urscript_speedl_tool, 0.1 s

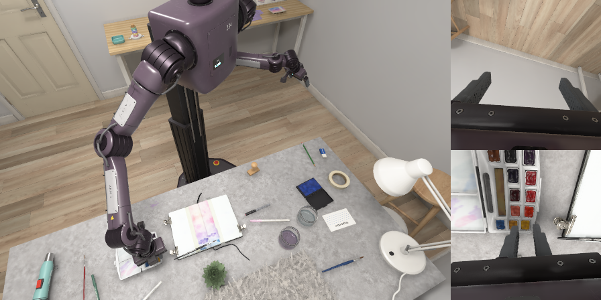R -286 983 221, 1 100 -1, 87 0 49, 22. L 410 797 1116, 47 82 32, -61 4 79, 110. Base. Camera 1776, -1 79 61, 100 1 0

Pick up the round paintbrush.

speedl(in_tool([-0.015, 0.027, -0.058, -0.06, -0.07, -0.66]), a=5) # right
rq_move(195) # right
speedl(in_tool([0.000, 0.000, 0.000, 0.00, 0.00, 0.00]), a=5) # left
rq_move(0) # left
set_base([0.000, 0.000, 0.00])
